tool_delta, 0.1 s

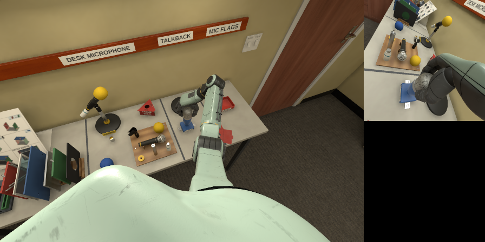R 32 768 585, 0 100 0, -99 0 17, 47, tips 22 22 149, 32 87 150, 8 89 150, -14 52 67. Base. Head 46 55. Camera 915, 0 82 57, 100 0 0

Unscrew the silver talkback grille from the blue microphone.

R497499497500501478485t497528493i498487497m499485496r500500500 B500500500
